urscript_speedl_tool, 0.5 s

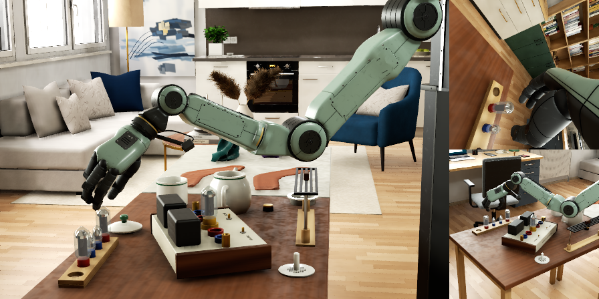R -274 378 1484, -45 86 25, -47 1 -88, 47, tips 19 23 148, 31 90 150, 8 89 149, -13 48 80. Base. Camera 548, 0 18 98, 100 1 0

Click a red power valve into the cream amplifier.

speedl(in_tool([-0.019, 0.074, 0.075, -0.01, -0.01, -0.03]), a=5)
rq_move(150)
set_thumb([0.000, 0.000, 0.000])
set_index([0.000, 0.000, 0.000])
set_middle([0.000, 0.000, 0.000])
set_ring([0.000, 0.000, 0.000])
set_base([0.000, 0.000, 0.000])
